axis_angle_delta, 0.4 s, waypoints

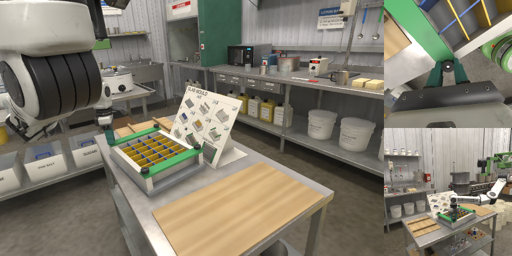R 469 570 104, 0 0 -100, -32 -95 0, 29. Base. Camera 331 -412 526, 46 79 -39, 85 -53 -7

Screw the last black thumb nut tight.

position: 0.0 0.0 0.1; rotation: 0.00 0.00 -1.00 38.4; gripper: 0.0
base: 0.0 0.0 0.0
